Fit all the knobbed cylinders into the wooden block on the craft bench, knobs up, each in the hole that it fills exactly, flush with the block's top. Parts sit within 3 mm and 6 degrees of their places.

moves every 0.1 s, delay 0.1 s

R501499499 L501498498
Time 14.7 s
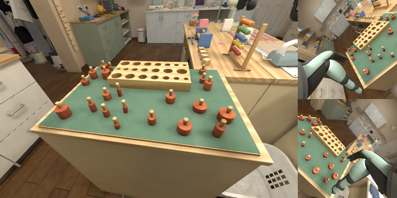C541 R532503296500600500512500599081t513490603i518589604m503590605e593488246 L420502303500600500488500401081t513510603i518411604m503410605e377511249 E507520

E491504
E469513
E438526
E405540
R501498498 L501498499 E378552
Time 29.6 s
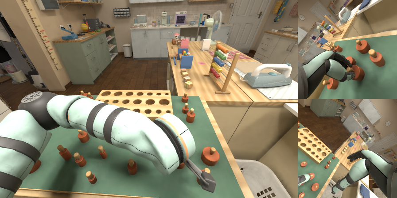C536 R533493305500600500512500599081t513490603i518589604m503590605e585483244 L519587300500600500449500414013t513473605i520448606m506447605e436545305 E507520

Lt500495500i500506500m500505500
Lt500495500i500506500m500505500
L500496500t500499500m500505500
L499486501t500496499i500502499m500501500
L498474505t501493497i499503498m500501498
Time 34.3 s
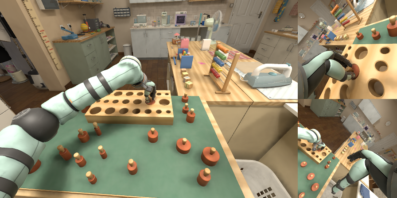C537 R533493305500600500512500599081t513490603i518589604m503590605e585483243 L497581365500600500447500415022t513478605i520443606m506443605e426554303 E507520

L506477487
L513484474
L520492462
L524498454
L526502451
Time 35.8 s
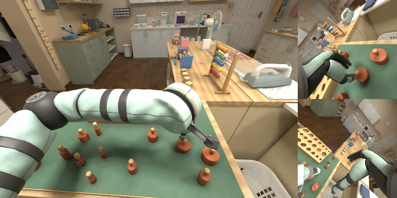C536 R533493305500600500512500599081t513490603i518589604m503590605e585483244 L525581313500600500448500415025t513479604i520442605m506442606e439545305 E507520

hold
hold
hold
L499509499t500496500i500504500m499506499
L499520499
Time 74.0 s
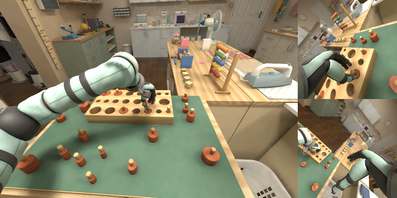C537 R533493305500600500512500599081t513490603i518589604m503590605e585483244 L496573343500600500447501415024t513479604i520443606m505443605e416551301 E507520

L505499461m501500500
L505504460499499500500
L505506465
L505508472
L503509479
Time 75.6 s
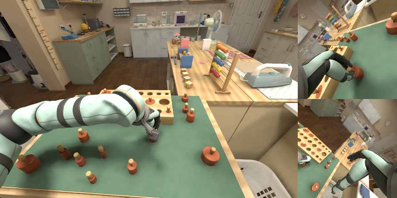C537 R533493305500600500512500599081t513490603i518589604m503590605e585483244 L499586322500600500449500414013t513474604i520449606m506448605e413554300 E507520

Lt500496500i499507499m500506500
L500499499t500496500i499506499m500506500
L500496499t499500500i500502500m500504500
L500484500t500495499i499503499m499501499
L498470504t501493497m499501498e502487501
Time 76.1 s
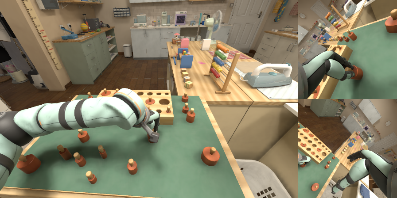C537 R533493305500600500512500599081t513490603i518589604m503590605e585483244 L499584323500600500448500414005t513472605i520456606m506454606e413553300 E507520

L494461514t501494498
L489459526
L485467538t500497499
L482478545t500496499
L480488548m500502499
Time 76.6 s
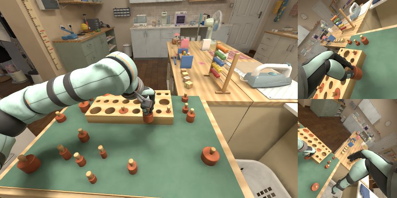C536 R533493305500600500512500599081t513490603i518589604m503590605e585483244 L494568337500600499448500414003t513471604i520456606m505453605e412546300 E507520

L480495549t500495499
L482500545
L484504538
L487509529
L491513520501500501500
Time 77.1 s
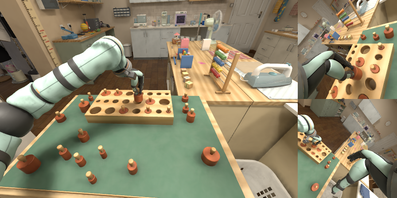C537 R533493305500600500512500599081t513490603i518589604m503590605e585483243 L484567361501600499448500414003t513470604i520456606m505453605e415549301 E507520

L495513511
L499511504
hold
L500501498
L500499498
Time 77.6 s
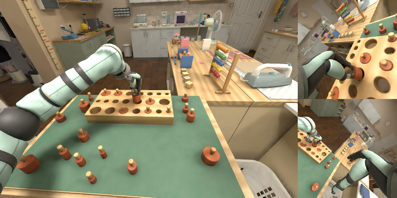C537 R533493305500600500512500599081t513490603i518589604m503590605e585483243 L482573365500600500448500414003t513470604i520456606m505453605e416552301 E507520

hold
hold
L501500500
L502501500
L502502500
L501503499
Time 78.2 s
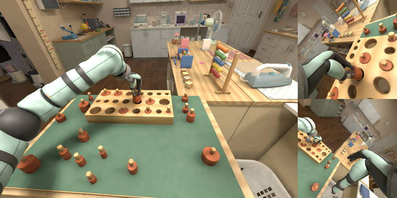C537 R533493305500600500512500599081t513490603i518589604m503590605e585483243 L483575366500600500448500414003t513470604i520456606m505453605e416553301 E507520

L500507498
L500512498
L499516498
L499517499
L500510499
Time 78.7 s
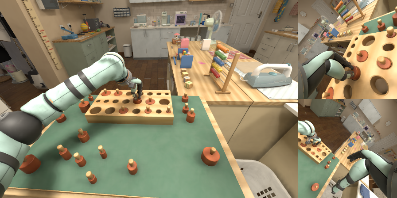C537 R533493305500600500512500599081t513490603i518589604m503590605e585483243 L483581366500600500448500414003t513470604i520456606m505453605e415557300 E507520

hold
hold
L500498498
Lt500497499
Lt500499500i500501500m500501500
Lt500501500i500499500m500499500
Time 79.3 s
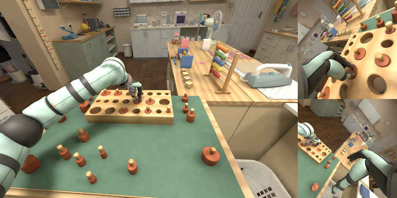C537 R533493305500600500512500599081t513490603i518589604m503590605e585483243 L483583366500600500448500414003t513470604i520456606m505453605e415558300 E507520

L500498499500499500500t500501500i500498500m500498500
Lt500502500i500498500m500498500
Lt500502500i500497500m500497500
L501497498500499500500t500505500i500492500m500495500
L500495498t500507500i500488500m500492500
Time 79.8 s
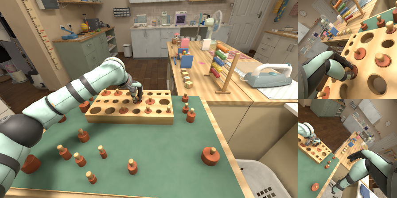C537 R533493305500600500512500599081t513490603i518589604m503590605e585483243 L483583366500600500449500414009t512473605i520453606m505450605e415558300 E507520

L500491499t500505500
L500482499
L498474499
L487476503500498500500
L474483507500497500500
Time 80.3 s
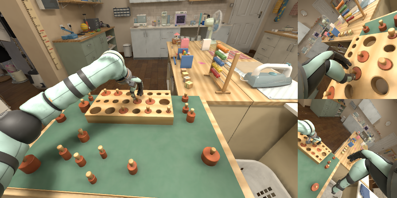C537 R533493305500600500512500599081t513490603i518589604m503590605e585483243 L482575366500600500450500413024t512479605i520442606m505442606e415553301 E507520

L461490511500496500500
L451496514500495500500
L447500515500494500500
L448502515501494500500
L448503515501495500500
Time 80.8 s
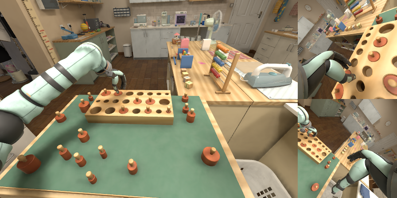C537 R533493305500600500512500599081t513490603i518589604m503590605e585483243 L458573374500600500458500409024t512479605i520442606m505442606e405552296 E507520

L449502515500495500500
L449502515500495501500
L450502514500494501500
L455504512500495501500
L462506511501496501500
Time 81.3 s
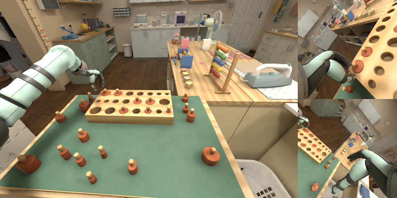C537 R533493305500600500512500599081t513490603i518589604m503590605e585483243 L429575382501600499467499406024t512479605i520442606m505442606e401552294 E507520

L470508509501496501500
L477509506
L487509503501498500500
L495508500
L499504499
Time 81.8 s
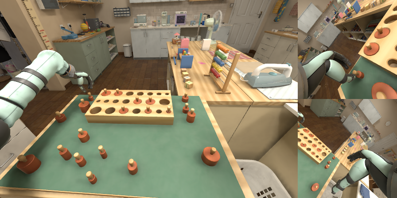C537 R533493305500600500512500599081t513490603i518589604m503590605e585483243 L416581387501600500472500404024t512479605i520442606m505442606e401554294 E507520

L501500498500500501500
hold
hold
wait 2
L501497499
hold
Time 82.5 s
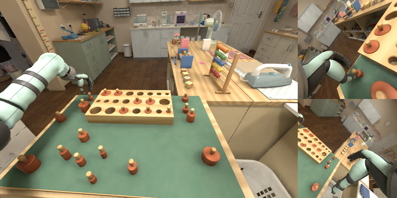C537 R533493305500600500512500599081t513490603i518589604m503590605e585483243 L416582387500600500472500404024t512479605i520442606m505442606e401554294 E507520

L502497498
hold
hold
hold
L500509498t500494500i500507500m500506500
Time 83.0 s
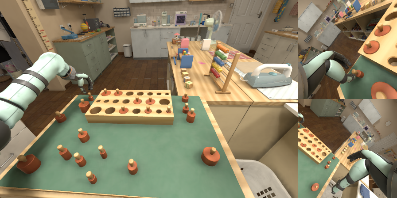C537 R533493305500600500512500599081t513490603i518589604m503590605e585483243 L416582387500600500472500404024t512479605i520442606m505443606e401554294 E507520

L500519498
L500517499i500507500m500506500
L501510499t500495500i500507500m500506500
L501504498t500495500i500507500m500506500
Lt500495500i500508500m500506500
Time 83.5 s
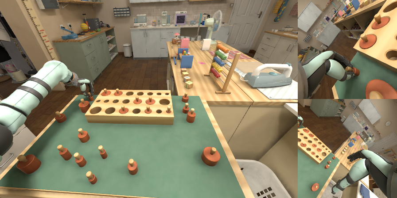C537 R533493305500600500512500599081t513490603i518589604m503590605e585483243 L416589387500600500472500404005t512471605i520453606m505453606e400558293 E507520

Lt500495500m500506499
L501495498t501497499i499503499m500502499
L502484498t501493497i499503498m500502498
L505471498
L515461497t501494498
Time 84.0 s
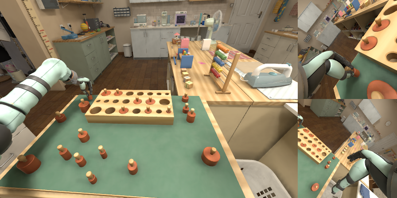C537 R533493305500600500512500599081t513490603i518589604m503590605e586483243 L418581387500600500472500404002t512469604i521455605m505454605e401555294 E507520

L527458496
L540466496
L549478496
L553490495
L554496495
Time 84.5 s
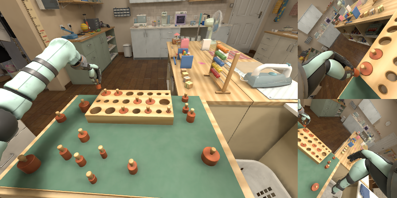C537 R533493305500600500512500599081t513490603i518589604m503590605e585483244 L439569385500600500472500404002t512469604i521455605m505454605e408549298 E507520

L554498495
L555498495
L555498495
L554498495e532495509
L554499495
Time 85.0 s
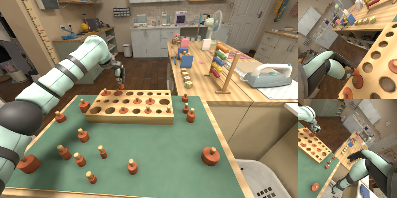C537 R533493305500600500512500599081t513490603i518589604m503590605e585483243 L468569383499600500472500404002t512469604i521456605m505454605e423548303 E507520

L554499495
L553499494
L551500494
L547501495
L540503496
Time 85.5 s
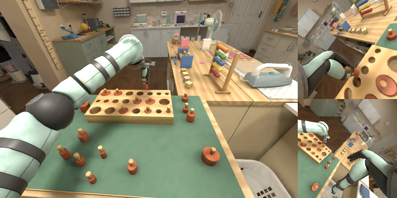C537 R533493305500600500512500599081t513490603i518589604m503590605e585483243 L497570382499600499472499404002t512469604i521456605m505454605e444545305 E507520

L532506496
L524508496
L514508497
L505508498
L501504498
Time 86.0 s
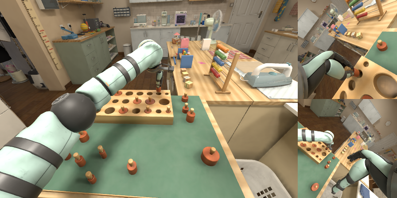C537 R533493305500600500512500599081t513490603i518589604m503590605e585483243 L508575381499600500472500404002t512469604i521456605m505454605e454546304 E507520

hold
L499498498
hold
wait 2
L498499498
L497499498
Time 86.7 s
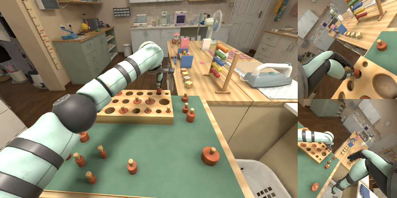C537 R533493305500600500512500599081t513490603i518589604m503590605e585483243 L508575381500600500472500404002t512469604i521456605m505454605e454546304 E507520

hold
hold
hold
L499502498
L499506498
L499509498
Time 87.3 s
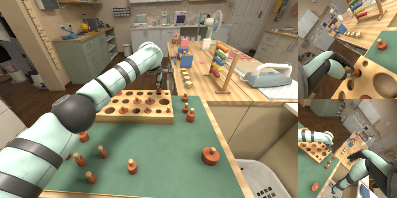C537 R533493305500600500512500599081t513490603i518589604m503590605e585483243 L508576381500600500472500404002t512469604i521456605m505454605e453548304 E507520

L499511497
L499512497
L499512497
L499507497
L499501497
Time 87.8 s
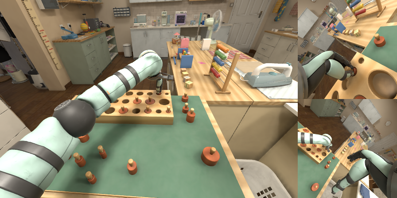C537 R533493305500600500512500599081t513490603i518589604m503590605e585483243 L508583381500600500472500404002t513469604i521455605m505454605e452551304 E507520

hold
hold
Lt501496499i499502500
Lt500499500i500501500m500501500
L499498498500499500500t500501500i500499500m500499500
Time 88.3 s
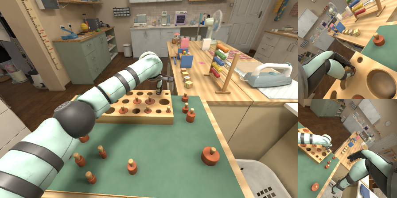C537 R533493305500600500512500599081t513490603i518589604m503590605e585483243 L508583380500600500472500404002t513470604i520456606m505453605e451552304 E507520

Lt500501500i500498500
Lt500502500i500497500m500498500
L499497498t500503500i500497500m500497500
L499495498500499500500t500506500i501492500m500493500
L499491498t500508500i500488500m500491500
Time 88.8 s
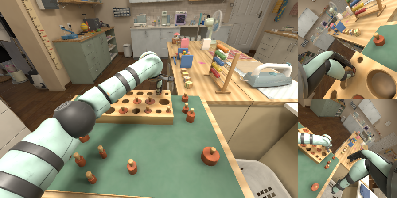C537 R533493305500600500512500599081t513490603i518589604m503590605e585483243 L508583380500600500473500404009t513472605i521452605m506450606e452551304 E507520

L499483498t500505500i499491500
L498475497t500503500
L489475492500499500500e490488501
L479479487500498500500
L467485482500497499500
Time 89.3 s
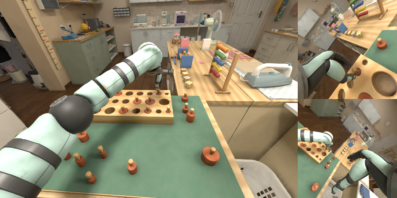C536 R533493305500600500512500599081t513490603i518589604m503590605e585483244 L504573378500600500475500403024t513479605i520442605m506442606e446547305 E507520

L457490478500496500500
L453493476499496500500
L453495475499497500500
L454496475499497500500
L457497476499496500500
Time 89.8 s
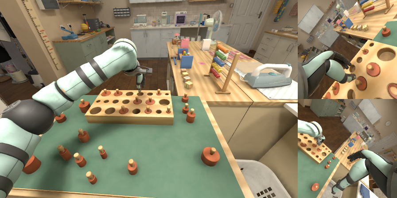C537 R533493305500600500512500599081t513490603i518589604m503590605e585483244 L480570366500600501482501402024t513479605i520442605m506442606e417549301 E507520

L461498478499496501500
L466500481498497501500
L472502485498498500500
L478503488499498500500
L487505492
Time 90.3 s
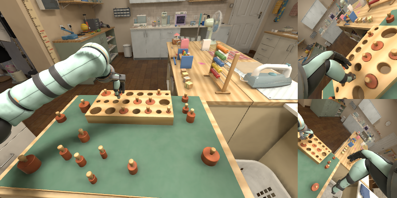C536 R533493305500600500512500599081t513490603i518589604m503590605e585483244 L463571357500600501487501401024t513479605i520442605m506442606e400549293 E507520

L494506495
L498504498
hold
hold
L500498498
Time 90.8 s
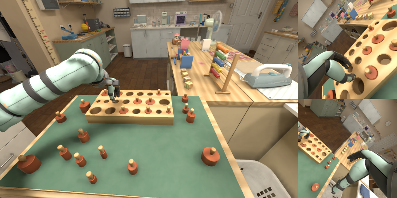C536 R533493305500600500512500599081t513490603i518589604m503590605e585483244 L461573356500600500488500401024t513479605i520442605m506442606e398550292 E507520

B500499500
B501492500
B501480500
B502467500
B502455500
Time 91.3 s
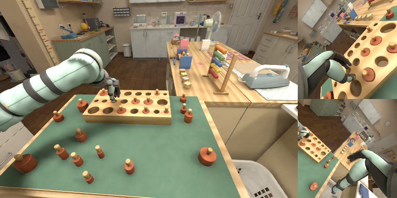C537 R534493305501600500512500599081t513490603i518589604m503590605e588484243 L462573356501600500488500401024t513479605i520442605m506442606e401550292 E507520

B503446500
B503441500
B503441500
B503444501
B503451501
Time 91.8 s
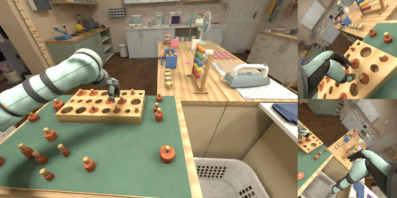C536 R533493305500600500512500599081t513490603i518589604m503590605e585483244 L461573356500600500488500401024t513479605i520442605m506442606e398550292 E507520

B502461500
B501473499
B501487500
hold
hold
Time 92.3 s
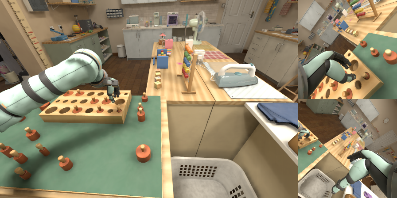C536 R533493305500600500512500599081t513490603i518589604m503590605e584483244 L460573356500600500488500401024t513479605i520442605m506442606e397550292 E507520

hold
hold
hold
hold
hold
